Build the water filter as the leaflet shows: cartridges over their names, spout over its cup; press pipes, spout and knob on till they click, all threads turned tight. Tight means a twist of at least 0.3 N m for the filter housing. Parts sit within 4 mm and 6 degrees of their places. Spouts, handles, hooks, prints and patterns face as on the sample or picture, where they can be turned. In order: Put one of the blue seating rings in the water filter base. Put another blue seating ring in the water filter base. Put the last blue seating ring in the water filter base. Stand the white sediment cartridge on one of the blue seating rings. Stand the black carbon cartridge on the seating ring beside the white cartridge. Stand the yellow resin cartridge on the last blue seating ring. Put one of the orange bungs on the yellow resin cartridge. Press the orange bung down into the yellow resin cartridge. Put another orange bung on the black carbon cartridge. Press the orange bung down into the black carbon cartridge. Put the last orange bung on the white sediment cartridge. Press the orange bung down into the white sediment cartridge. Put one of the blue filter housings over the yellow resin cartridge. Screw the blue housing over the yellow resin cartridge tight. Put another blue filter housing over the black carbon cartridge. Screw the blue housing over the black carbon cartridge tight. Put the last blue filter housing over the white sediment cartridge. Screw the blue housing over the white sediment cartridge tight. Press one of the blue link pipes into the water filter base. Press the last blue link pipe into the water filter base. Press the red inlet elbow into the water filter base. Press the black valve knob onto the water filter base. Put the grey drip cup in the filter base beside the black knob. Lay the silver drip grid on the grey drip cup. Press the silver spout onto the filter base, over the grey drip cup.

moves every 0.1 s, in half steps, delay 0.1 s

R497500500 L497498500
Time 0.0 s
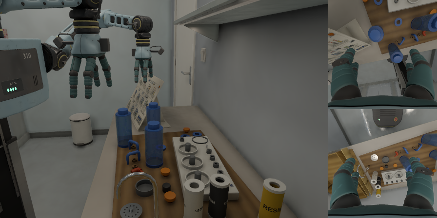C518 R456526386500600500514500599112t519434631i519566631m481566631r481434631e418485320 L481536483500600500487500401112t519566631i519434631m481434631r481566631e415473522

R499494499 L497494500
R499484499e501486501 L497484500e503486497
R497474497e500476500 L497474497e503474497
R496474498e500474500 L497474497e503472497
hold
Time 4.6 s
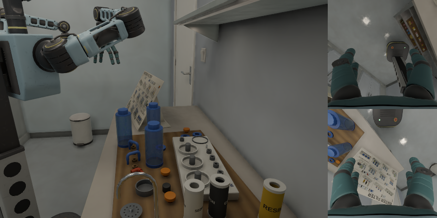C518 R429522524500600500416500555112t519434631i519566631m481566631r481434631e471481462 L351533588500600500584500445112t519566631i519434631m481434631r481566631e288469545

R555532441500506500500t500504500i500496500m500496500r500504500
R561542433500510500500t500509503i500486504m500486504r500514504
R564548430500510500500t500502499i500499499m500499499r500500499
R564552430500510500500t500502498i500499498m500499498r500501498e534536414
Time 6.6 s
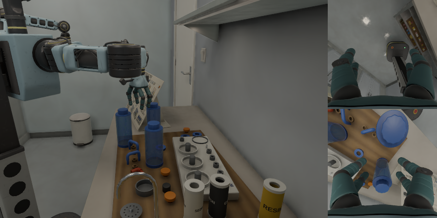C518 R476567474500600500432500574065t519460631i519540631m481540631r481459631e475510397 L352532588500600500584500445112t519566631i519434631m481434631r481566631e288469545

R560574441501510499500t500507499i500490499m500490499r500510499
R559572446501510499500t500515498i500479496m500479496r500521496
R554572453501510499500t500503500i500495500m500495500r500505500
R553572457499510499500t500508499i500488498m500488498r500512498
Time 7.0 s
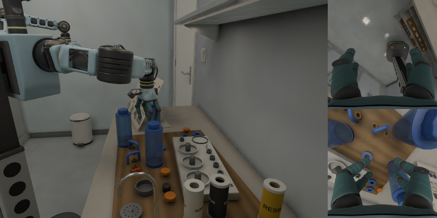C518 R486579465499600500436499577043t519470630i519528630m481528630r481471630e470513390 L352532588500600500584500445112t519566631i519434631m481434631r481566631e288469545

R557572458499512499500t500496501i500508502m500508502r500492502
R558574460499512499500t500499501i500506502m500506502r500495502
R547578468
R528578480500506497500
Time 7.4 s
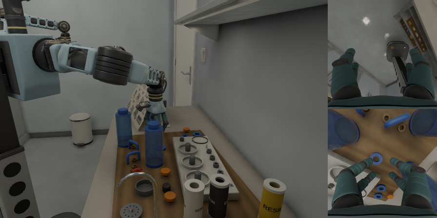C518 R495591458499600500441500581037t519472631i519525631m481525631r481475631e469513390 L352532588500600500584500445112t519566631i519434631m481434631r481566631e288469545

R510556490i500501500m500501500
R502530496r500499500
R499510499
hold
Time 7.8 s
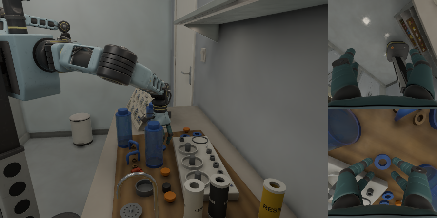C518 R499601455500600500443500582040t519472631i519528631m481528631r481472632e471513392 L352532588500600500584500445112t519566631i519434631m481434631r481566631e288469545

hold
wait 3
R497496500
hold
hold
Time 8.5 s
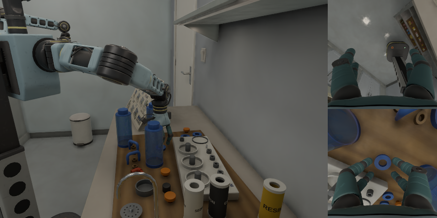C518 R499601455500600500443500582040t519472631i519528631m481528631r481472631e471513392 L352532588500600500584500445112t519566631i519434631m481434631r481566631e288469545

hold
hold
R497516500
R499532501501500501500
R499542501
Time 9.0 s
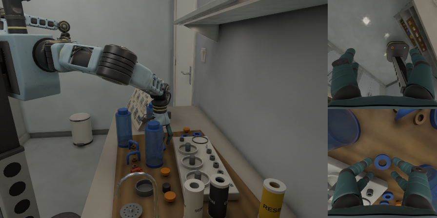C518 R499601456500600500443500582040t519472631i519528631m481528631r481472631e471513392 L352532588500600500584500445112t519566631i519434631m481434631r481566631e288469545

R500540500
R499528499
hold
hold
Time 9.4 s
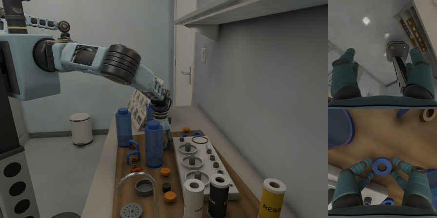C518 R499608456499600500443500582040t519472631i519528631m481528631r481472631e473513395 L352532588500600500584500445112t519566631i519434631m481434631r481566631e288469545

Rt500506500i500494500m500494500r500507500
Rt500503499i500497499m500497499r500503499
Rt500507499i500490498m500490498r500511498
Rt500511497i500483495m500483495r500519495
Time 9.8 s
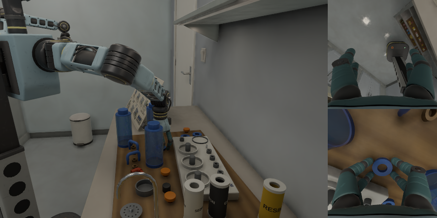C518 R499608456500600500443500582035t519474631i519525631m481525631r481472631e474513396 L352532588500600500584500445112t519566631i519434631m481434631r481566631e288469545

Rt500512497i500482495m500482495r500521494
Ri500485495r500517495
Rm500487496
hold
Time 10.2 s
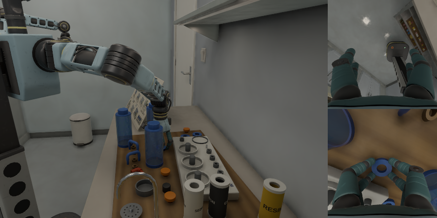C518 R499608456500600500443500582026t519478630i519520630m481520630r481476631e474513396 L352532588500600500584500445112t519566631i519434631m481434631r481566631e288469545

hold
R497472497
R503442492
R529414478
R560406461
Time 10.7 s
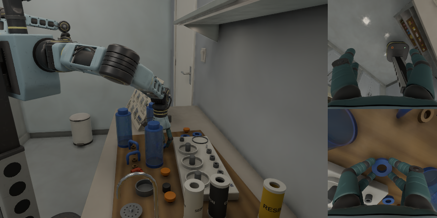C518 R500604455500600500443500582026t519478630i519520630m481520630r481477631e472513394 L352532588500600500584500445112t519566631i519434631m481434631r481566631e288469545

R591416451e484506482
R613432445
R621444434
R615456424
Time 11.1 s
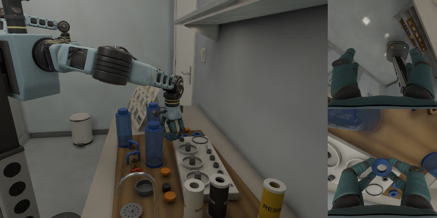C518 R514591448499600501443499582026t519478630i519520630m481520630r481477631e469513390 L352532588500600500584500445112t519566631i519434631m481434631r481566631e288469545

R582486435
R547514457
R519524480
hold
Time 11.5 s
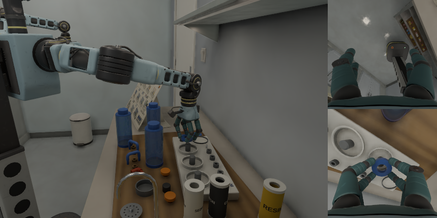C518 R526589439499600501443499582026t519478630i519520630m481520630r481477631e470513391 L352532588500600500584500445112t519566631i519434631m481434631r481566631e288469545

hold
hold
hold
R497508500499500499500
R496518501
